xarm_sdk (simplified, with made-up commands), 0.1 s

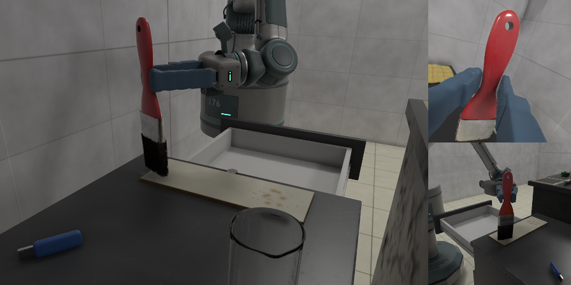R 730 243 194, 86 -50 -5, -50 -87 3, 27. Camera 1120 661 293, -76 -54 -36, -59 81 3
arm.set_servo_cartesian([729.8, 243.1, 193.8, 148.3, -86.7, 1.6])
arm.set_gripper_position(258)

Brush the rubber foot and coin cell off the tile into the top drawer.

arm.set_servo_cartesian([732.2, 240.2, 191.8, 155.7, -87.0, -6.5])
arm.set_gripper_position(114)
